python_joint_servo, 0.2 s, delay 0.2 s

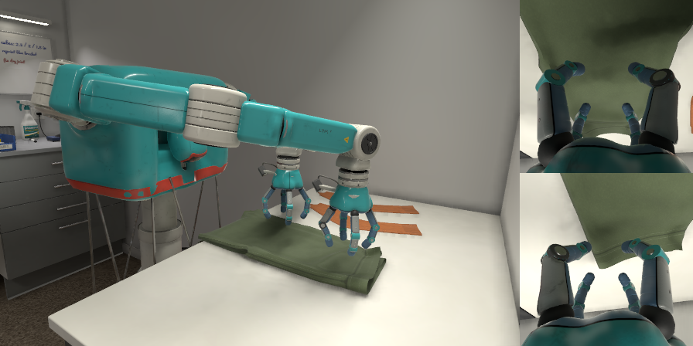R joints 86 14 -81 52 90 -81 30, 545 -26 892, -1 -1 -100, 92 40 -1, 59, tips 0 -36 123, 36 0 124, 0 37 123, -36 0 124. L joints 63 34 -65 114 71 -97 27, 359 90 886, 0 -1 -100, -49 87 -1, 80, tips 0 47 123, 46 0 123, 0 -46 123, -46 0 123. Torso joints 456. Base. Camera 652 -685 1177, -42 88 -21, 90 44 2
right.servo_j([1.501, 0.243, -1.407, 0.899, 1.571, -1.410, 0.528])
right.gripper.move(0.059)
right.move_thumb(0.000, -0.036, 0.123)
right.move_index(0.036, 0.000, 0.124)
right.move_middle(0.000, 0.037, 0.123)
right.move_ring(-0.036, 0.000, 0.124)
left.servo_j([1.094, 0.588, -1.131, 1.990, 1.232, -1.689, 0.468])
left.gripper.move(0.080)
left.move_thumb(0.000, 0.047, 0.123)
left.move_index(0.046, 0.000, 0.123)
left.move_middle(0.000, -0.046, 0.123)
left.move_ring(-0.046, 0.000, 0.123)
torso.move(0.456)
base.move(0.000, 0.000, 0.000)

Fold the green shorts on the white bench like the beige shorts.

right.servo_j([1.494, 0.244, -1.403, 0.875, 1.569, -1.410, 0.419])
right.gripper.move(0.058)
right.move_thumb(0.000, -0.037, 0.123)
right.move_index(0.035, 0.000, 0.124)
right.move_middle(0.000, 0.036, 0.123)
left.servo_j([1.144, 0.591, -1.090, 1.752, 1.265, -1.655, 0.304])
left.gripper.move(0.073)
left.move_thumb(0.000, 0.044, 0.123)
left.move_index(0.041, 0.000, 0.123)
left.move_middle(0.000, -0.041, 0.123)
left.move_ring(-0.041, 0.000, 0.123)
